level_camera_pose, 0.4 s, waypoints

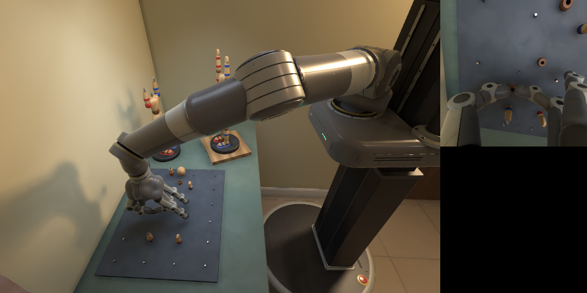R -250 648 453, 0 100 0, 99 0 12, 7, tips 0 -18 158, 30 106 171, 0 12 160, -30 105 172. Base. Camera 692, -2 63 78, 100 4 0
R437662363500600500599500512007t500500500i500500500m500500500r500500500 B500500500

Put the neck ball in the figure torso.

R437659366500600500599500512000t500505498i500493504m500493496r500492504 B500500501
